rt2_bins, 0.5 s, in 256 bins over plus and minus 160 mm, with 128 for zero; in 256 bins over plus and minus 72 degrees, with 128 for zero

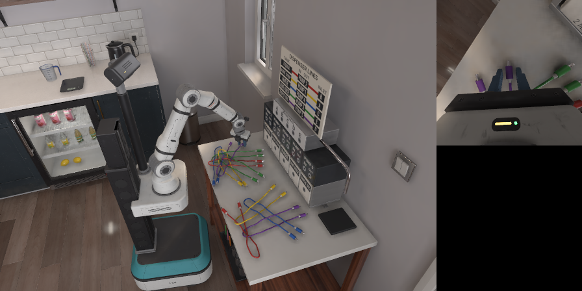R 534 235 800, 15 22 -96, 81 -59 -1, 29. Base. Camera 279 -1244 1997, 6 78 -63, 99 -12 -6

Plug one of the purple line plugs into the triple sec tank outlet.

0 128 128 129 128 128 128 252 128 128 128
